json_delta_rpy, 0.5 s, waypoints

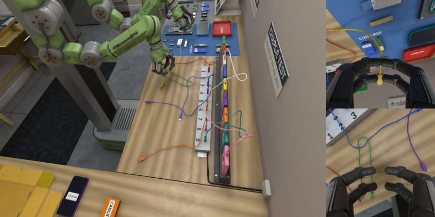R 508 -115 109, 16 -1 -99, -52 -85 -8, 16, tips 19 -16 130, 18 16 131, -18 16 130, -18 -15 130. L 600 249 137, 56 -5 -82, 28 95 13, 0, tips 18 6 131, 18 -5 131, -18 -13 129, -18 11 130. Base. Camera 709 -840 756, -21 59 -78, 98 17 -14

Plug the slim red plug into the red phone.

{"right": {"position": {"x": -5.1, "y": 184.7, "z": -57.7}, "rotation": {"roll": -6.6, "pitch": -2.8, "yaw": 33.3}, "thumb": {"thumb_x": 0.0, "thumb_y": -0.2, "thumb_z": 0.1}, "index": {"index_x": 0.0, "index_y": 0.8, "index_z": 0.0}, "middle": {"middle_x": 0.0, "middle_y": 0.7, "middle_z": 0.0}, "ring": {"ring_x": 0.0, "ring_y": -0.2, "ring_z": -0.2}}, "left": {"position": {"x": 0.1, "y": 0.6, "z": -0.2}, "thumb": {"thumb_x": 0.2, "thumb_y": -21.9, "thumb_z": -19.9}, "index": {"index_x": 0.0, "index_y": 32.3, "index_z": -32.1}, "middle": {"middle_x": 0.0, "middle_y": 30.4, "middle_z": -25.0}, "ring": {"ring_x": 0.0, "ring_y": -30.9, "ring_z": -27.0}}}
